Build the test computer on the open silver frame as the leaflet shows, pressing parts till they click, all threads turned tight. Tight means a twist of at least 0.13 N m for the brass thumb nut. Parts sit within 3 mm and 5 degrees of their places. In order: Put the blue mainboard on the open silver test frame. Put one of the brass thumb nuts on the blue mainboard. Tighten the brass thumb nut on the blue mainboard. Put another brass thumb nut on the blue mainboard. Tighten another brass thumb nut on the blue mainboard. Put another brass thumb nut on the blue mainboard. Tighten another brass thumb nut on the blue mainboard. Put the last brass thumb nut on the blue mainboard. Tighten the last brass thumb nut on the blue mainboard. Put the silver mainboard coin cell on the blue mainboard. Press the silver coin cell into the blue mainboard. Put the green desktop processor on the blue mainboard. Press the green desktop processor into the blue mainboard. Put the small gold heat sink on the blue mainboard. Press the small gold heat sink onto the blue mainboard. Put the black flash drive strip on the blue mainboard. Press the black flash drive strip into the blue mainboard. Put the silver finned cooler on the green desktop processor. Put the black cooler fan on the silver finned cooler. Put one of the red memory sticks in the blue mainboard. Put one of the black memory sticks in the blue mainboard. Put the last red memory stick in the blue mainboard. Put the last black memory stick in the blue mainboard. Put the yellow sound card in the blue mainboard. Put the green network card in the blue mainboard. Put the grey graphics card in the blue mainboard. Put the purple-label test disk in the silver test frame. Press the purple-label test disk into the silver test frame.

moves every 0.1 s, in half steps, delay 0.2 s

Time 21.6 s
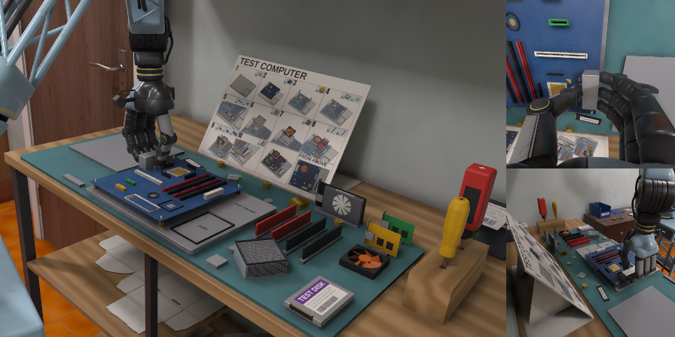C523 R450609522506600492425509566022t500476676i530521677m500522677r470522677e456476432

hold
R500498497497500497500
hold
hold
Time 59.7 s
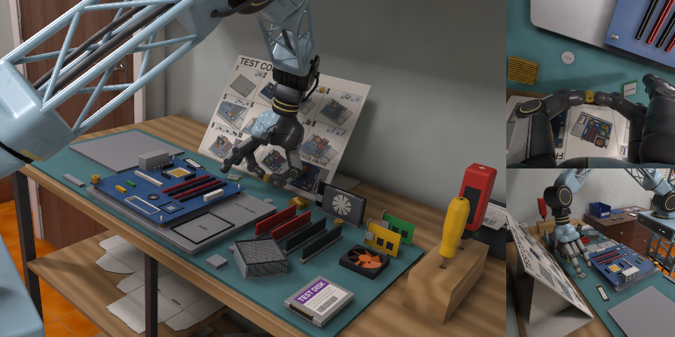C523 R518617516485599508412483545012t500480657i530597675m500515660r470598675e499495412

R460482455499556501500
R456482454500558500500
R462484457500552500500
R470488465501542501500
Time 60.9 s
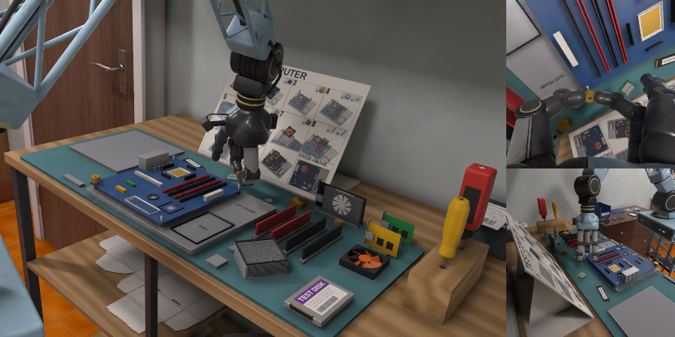C523 R502610499493598516467482593012t500480657i530595676m500515660r470594676e476471402

R500504500499500496500
R499512501499500493500
R497520503
R499524501500500497500
R501520499
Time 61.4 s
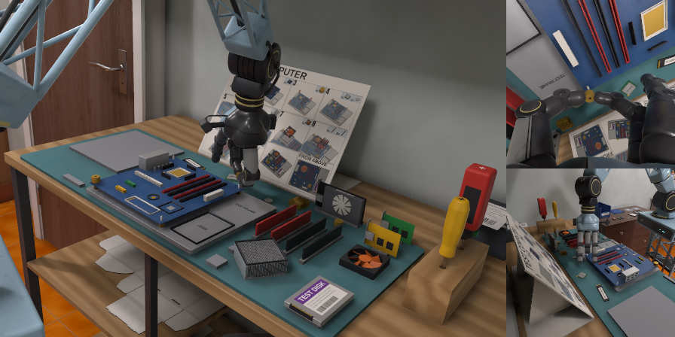C523 R502611499496599516466484593012t500480657i530595676m500515660r470594676e475470403

R500514500
hold
hold
hold
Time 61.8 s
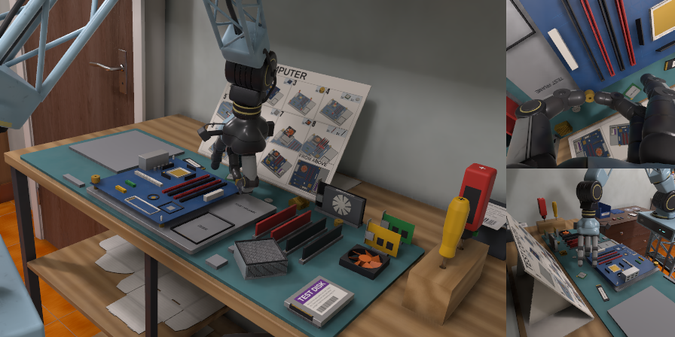C523 R502615500497599516466484593012t500480657i530595676m500515660r470594676e476472406

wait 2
Rt500504499m500493497
Rt500501500m500498499
Rt500499500m500501500
hold
R500502500t500499500
Rt500499500m500501500
Rt500496500i500504498m500504500r500504498
Rt500496500m500504500
Ri500505498r500505498
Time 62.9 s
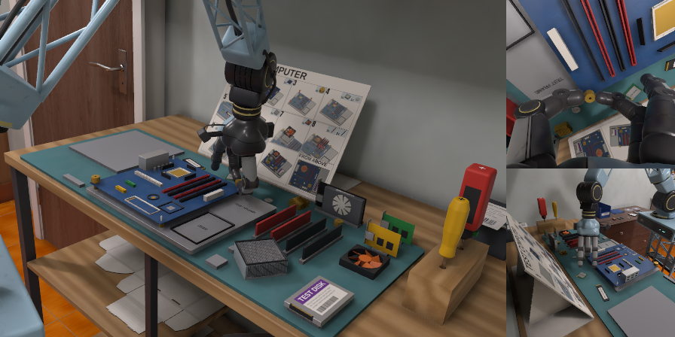C523 R502616500497599516466484593016t500478657i530595676m500518660r470594676e476472406

Rt500499500i500514492m500502500r500513493
Rt500501500i500516490r500515491
R500500500493500498500i500516489r500519488
R500502500484500498500i500514490r500515490
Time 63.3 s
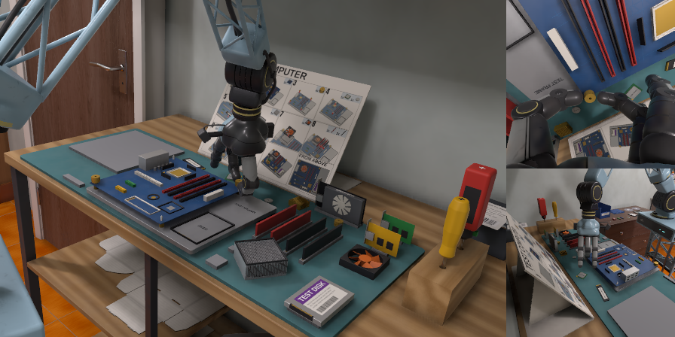C523 R502616500497599516466484593023t500475657i530605671m500521660r470604671e476472406

R500502503483500497500r500512492
R500502500485500495500i500507494r500507495
R492500494i500504497
R483500491497500500500r500501499
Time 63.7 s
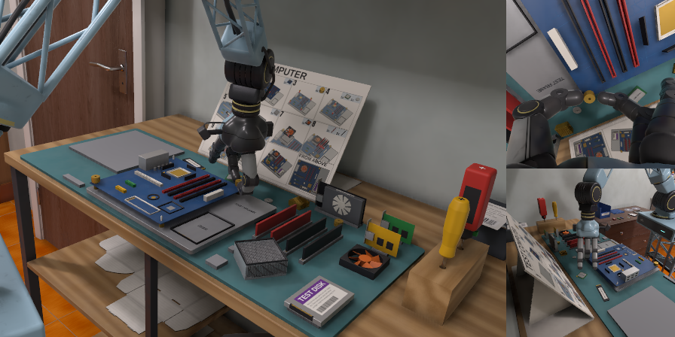C523 R503616500499600506466494594022t500476657i530621660m500522660r470622659e474473410

R486498477
R497498470r500502498
R513500488
R528500509
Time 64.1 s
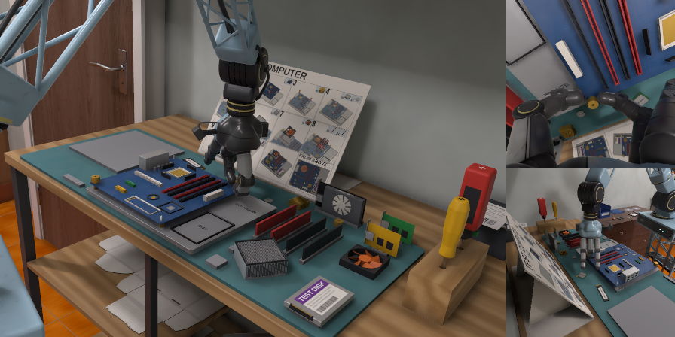C523 R500616496499600504466496594022t500476657i530625657m500522660r470623659e472472411

R538502514
R539502510m500496499
R516500529m500494498
R489500549500500500500m500494498
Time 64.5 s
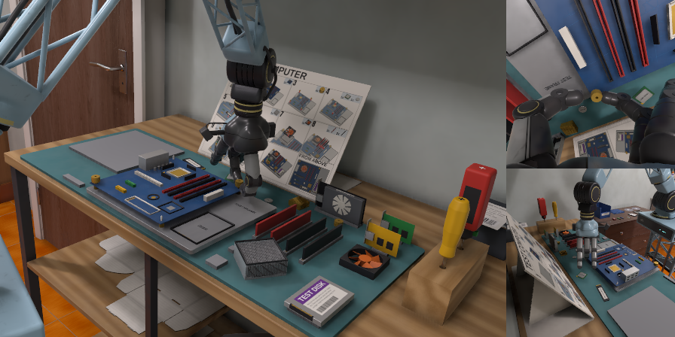C523 R505616497499600504465496594027t500476657i530624657m500526662r470623659e474473411

R471500533m500498499
R470500498m500501500
R461498488t500502500m500501500
R458500490
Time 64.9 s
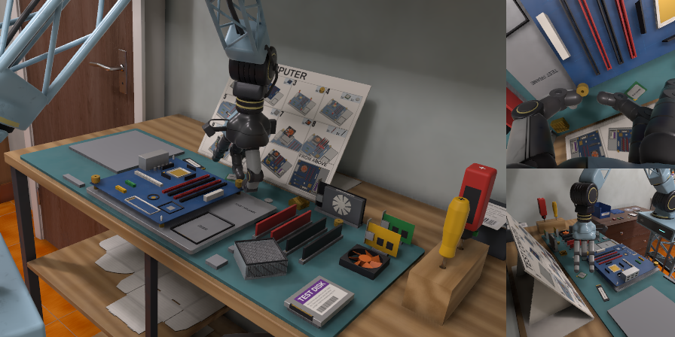C523 R504616503499600503465497594023t500474658i530624657m500520660r470623659e475476415

R478500474t500505499
R508500454t500506498
R529498467t500503499
R533500499t500501500
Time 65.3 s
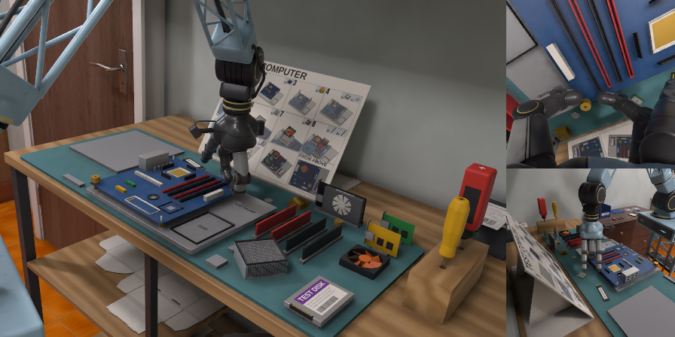C523 R499616498499600504465496594025t500475658i530624657m500524661r470623659e471472413

R538500514t500499500
R539502510m500496499
R519500526m500495499
R490500548m500494498
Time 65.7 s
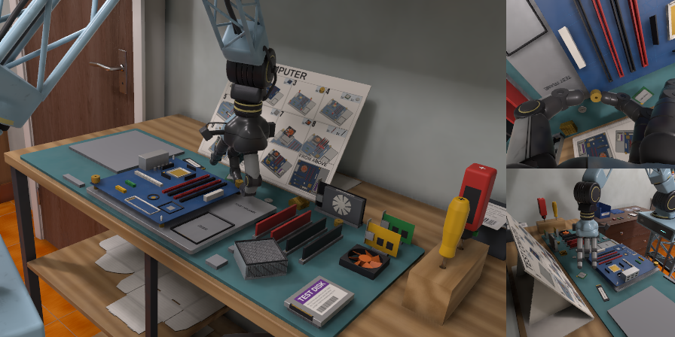C523 R505616497499600503465496594026t500477658i530624657m500526661r470623659e474473411

R471500533m500498499
R468500498m500501500
R461498488
R458500490t500503499
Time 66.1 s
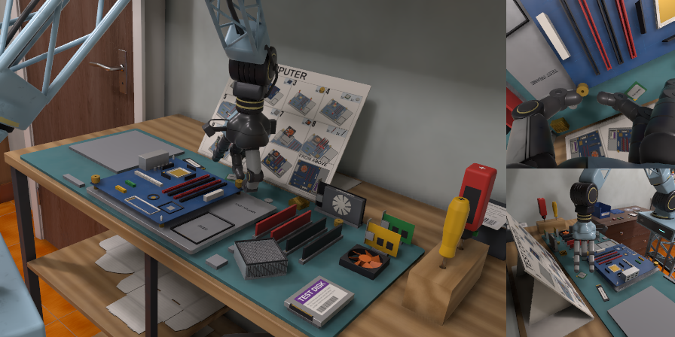C523 R504616503499600503465497594023t500474658i530624657m500520660r470623659e475476415

R479500475t500505498
R508500454t500506498
R529498467t500503499
R533500499t500501500m500498499
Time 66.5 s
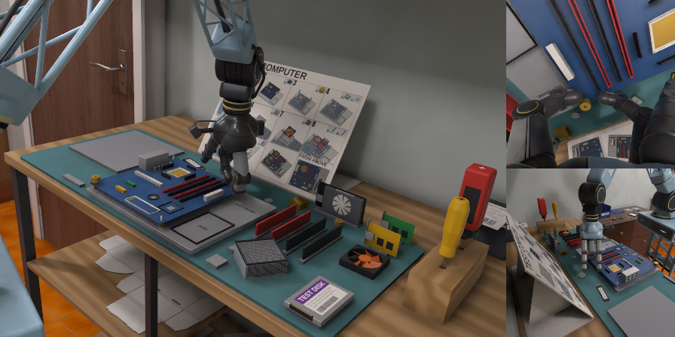C523 R499616498499600504465496594025t500475658i530624657m500524661r470623659e471472413

R538500514t500499500
R539500510m500496499
R519500526m500495498e518518513
R490500548m500494498
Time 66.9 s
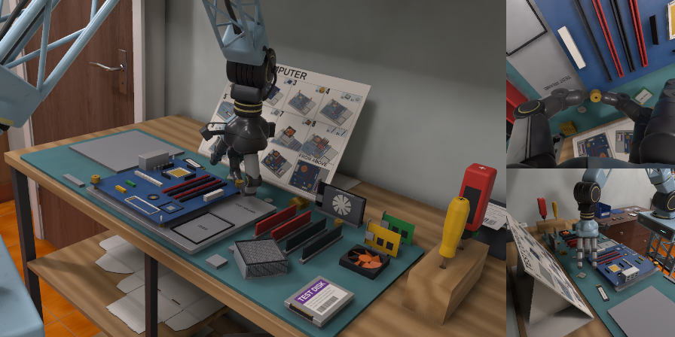C523 R505616497499600503465496594026t500477657i530624657m500525661r470623659e474473411

R471500533m500498499
R468498498m500501500
R459498486t500502500
R458500490m500501501
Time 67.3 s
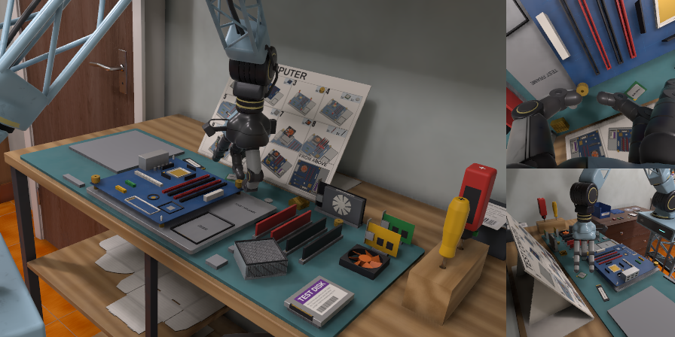C523 R504616503499600503466497594023t500474658i530624657m500520659r470623659e475476415

R479502475t500505499
R508500454t500506498
R529498467t500503499
R533500499t500501500
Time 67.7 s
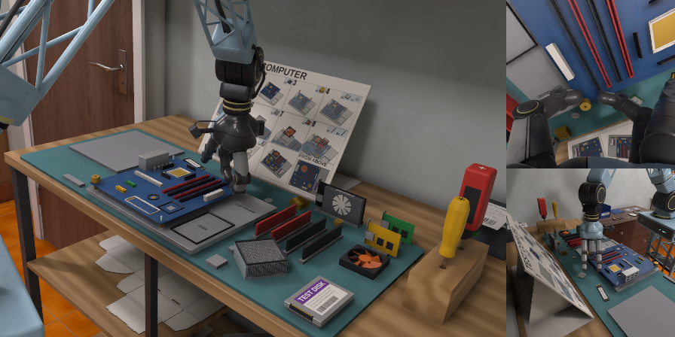C523 R499616498499600504465496594024t500475658i530624657m500523661r470623659e472473412

R538502514t500499500m500498499
R539500510
R519498526m500495498
R490500548
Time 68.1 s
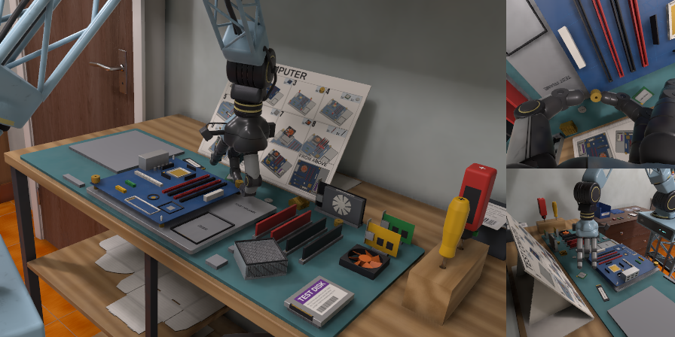C523 R505616497499600503465496594025t500477658i530624657m500525662r470623659e474473411

R471502533m500498499
R468500498m500501500
R459498486m500501500
R458500490t500503499
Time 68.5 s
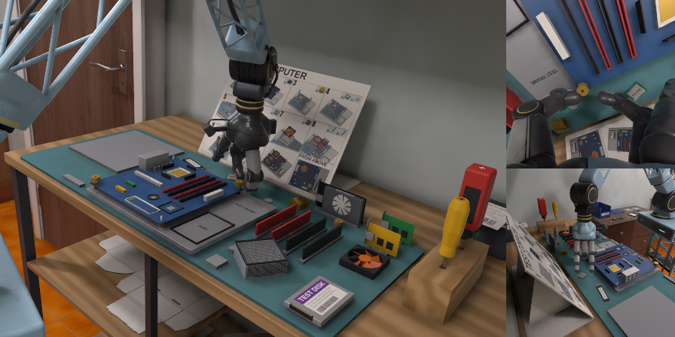C523 R504616503499600503465497594023t500474658i530624657m500521660r470623659e475476415

R479500475t500505499
R508500454
R529498467
R533500499t500501500
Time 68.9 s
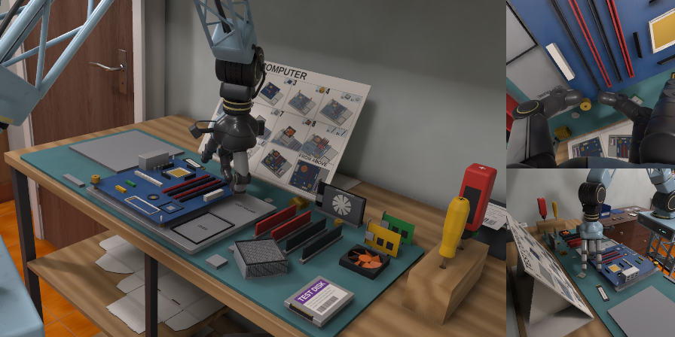C523 R499616498499600504465496594024t500476658i530624657m500523660r470623659e472473413

R538500514t500499500
R539500510m500496499
R518500527m500494499
R489500549
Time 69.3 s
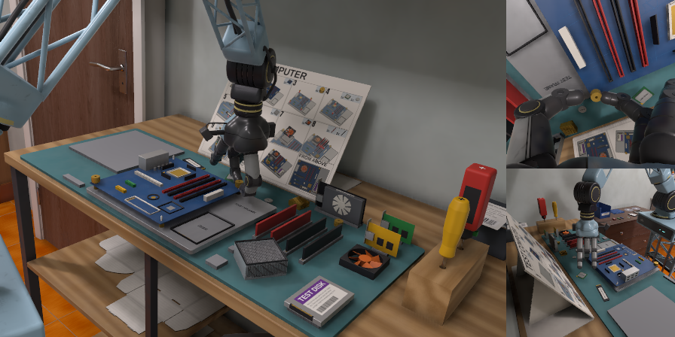C523 R505616497499600503465496594026t500477658i530624657m500526661r470623659e474473411

R471500533m500498499
R468500498m500501500
R459500486
R458500490t500503499
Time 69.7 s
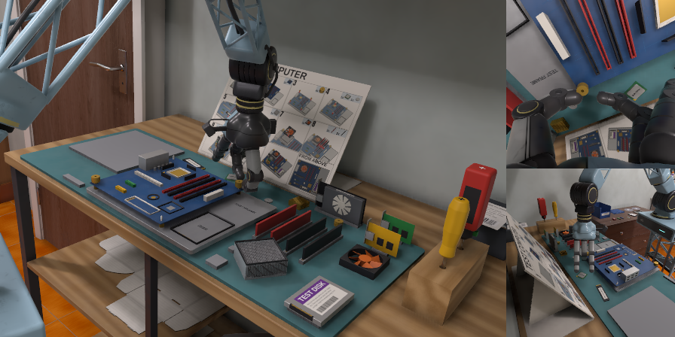C523 R504616503499600503465497594023t500474659i530624657m500520660r470623658e475476415

R481500474t500505498
R510500452t500506498
R529498467t500503499
R531500501t500501500
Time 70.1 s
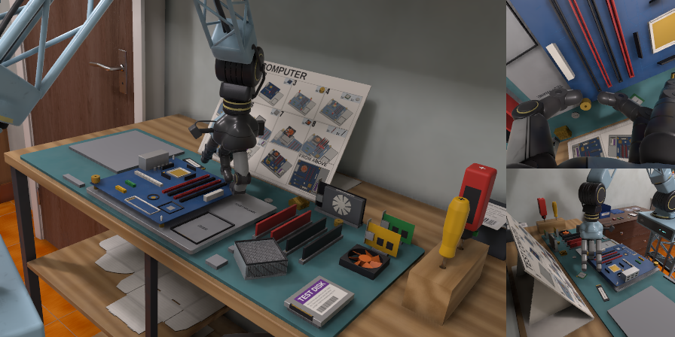C523 R499616498499600504465496594024t500475658i530624657m500523661r470623658e472472413

R536500515t500499500m500498499
R541500511m500496498
R519498526m500495498
R490500548m500494498
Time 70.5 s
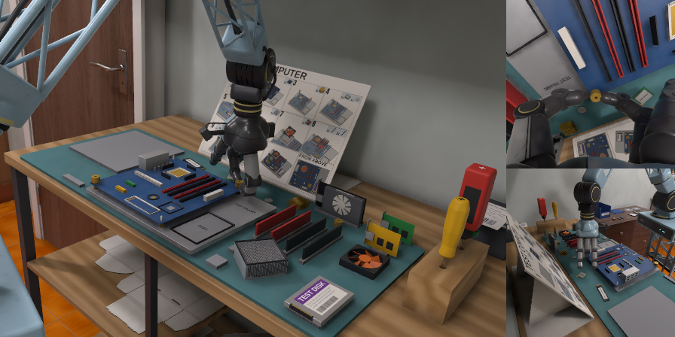C523 R505616497499600503465496594026t500477658i530624657m500526661r470623658e474473411

R471502533m500499500
R468500498
R459498486t500502500
R456500495
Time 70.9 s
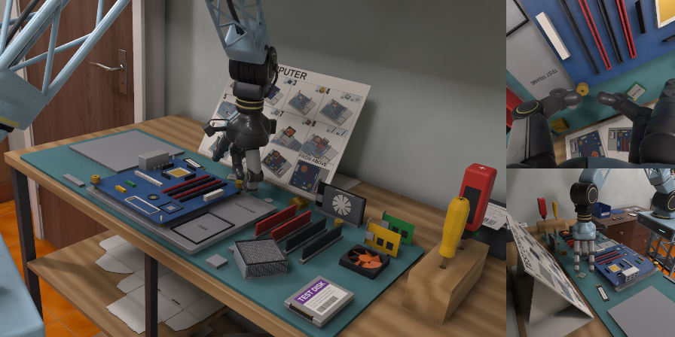C523 R504616503499600503465497594023t500474658i530624657m500520659r470623658e475476415

R469500505t500505499
Rt500506498
R501500501t500506498
hold
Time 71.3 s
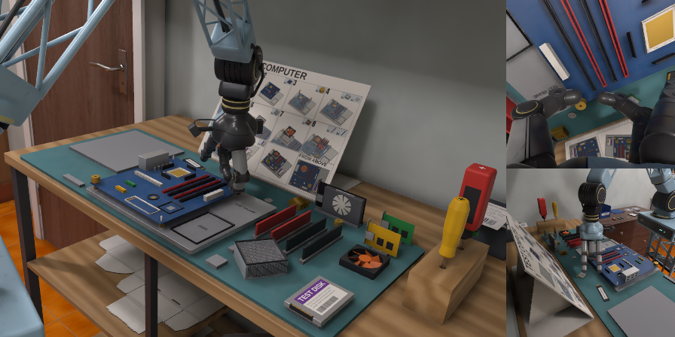C523 R497616502499600504465496594024t500474659i530624657m500521660r470623658e471473414

R503498497t500505498
R511498473
R523498451t500504498
R531498468t500501499
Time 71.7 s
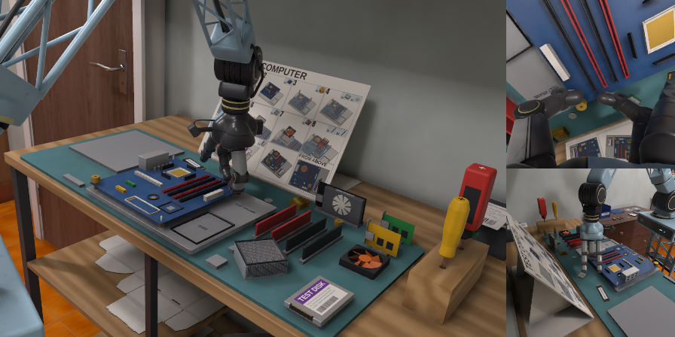C523 R497617501499600504466496594021t500477658i530624657m500521660r470623658e471473414

R531500501t500498501
R538502514t500497501
R541500508m500496499e525516504
R518498527e517518515
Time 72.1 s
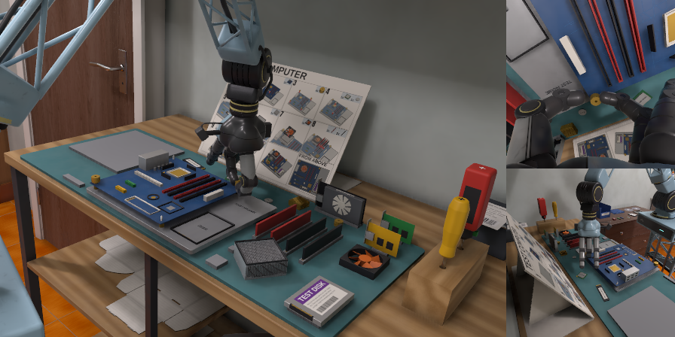C523 R503616497499600504465496594023t500478657i530624657m500525661r470623658e473472411

R489500549m500494498e503518530
R471502533m500498499e492506521
R470500498m500501500
R461498488m500501500
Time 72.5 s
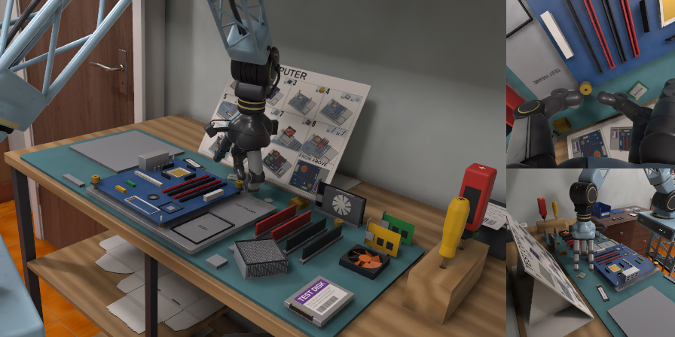C523 R505617503499600503465497594022t500476658i530624657m500521660r470623658e476476414

R456500492
R478500474t500505499
R508500454t500506498
R529498467t500503499
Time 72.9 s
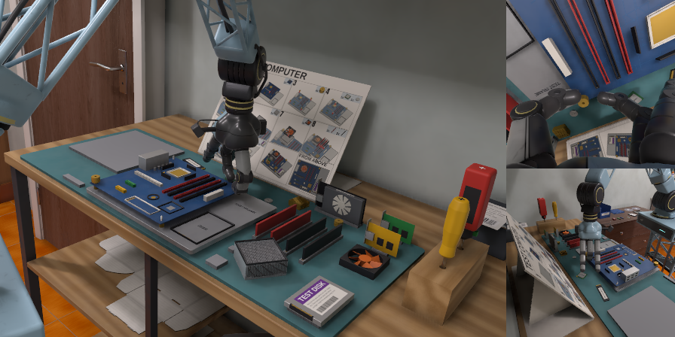C523 R498616501499600504465496594025t500473659i530624657m500521660r470623658e473473413

R533500499t500501500
R538502514t500499500
R541502511m500496499
R519498526
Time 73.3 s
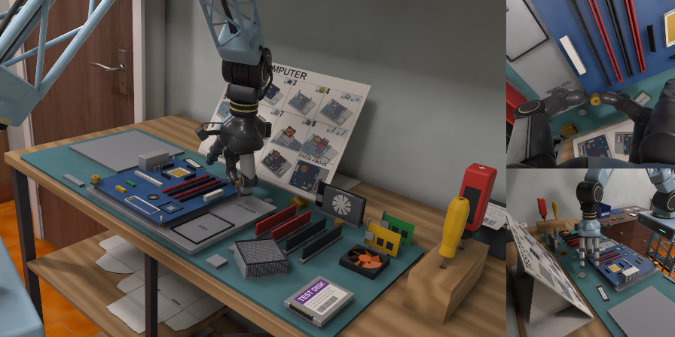C523 R503616497499600504465496594025t500477658i530624657m500525661r470623658e473472410

R489500546m500495498
R469500532m500499499
R469500499
R461498488t500502500m500501501
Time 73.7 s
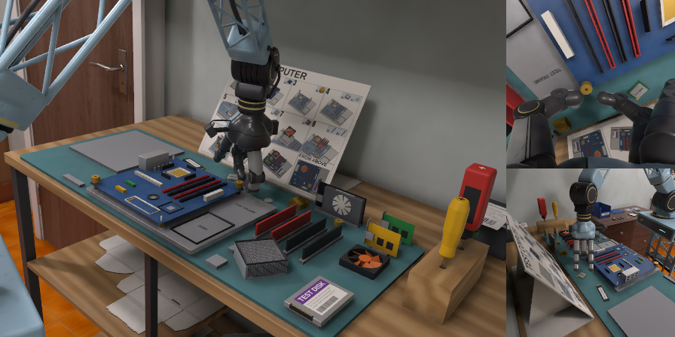C523 R505617503499600503465497594022t500475658i530624657m500521660r470623658e476476414

R458500490
R478500474t500505499
R508500454t500506498
R531498468t500503499
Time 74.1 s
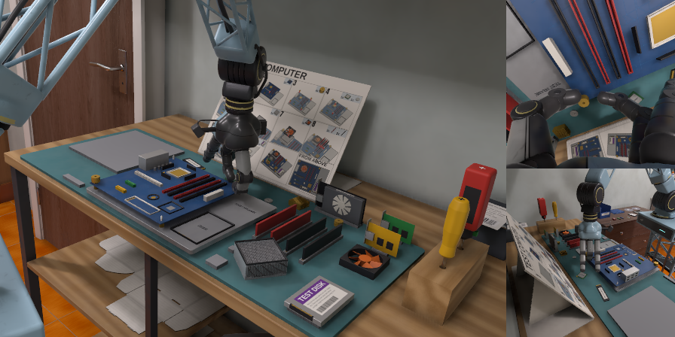C523 R498617500499600504465496594025t500473659i530624657m500522660r470623658e473473413

R533500499t500500499m500498499
R538500514t500499500
R539500510m500496498
R519500526m500494497
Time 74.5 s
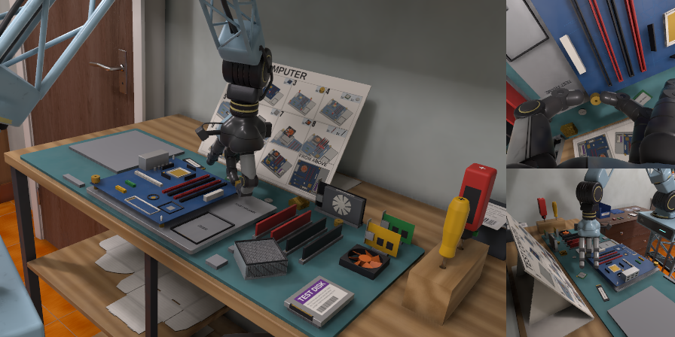C523 R503616497499600504465496594025t500477658i530624657m500525662r470623658e473472410

R487500548
R469500532m500499500
R468498498
R461500488m500501501
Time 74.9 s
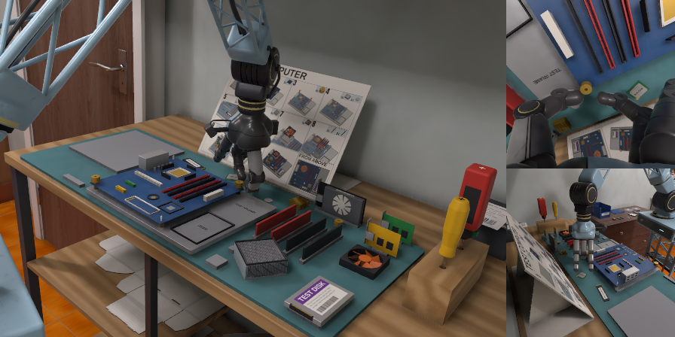C523 R505617503499600503465497594022t500475658i530624657m500520659r470623658e476476414

R456500492t500503499
R473500489t500505498
R501500480t500507497
R524498485t500505498
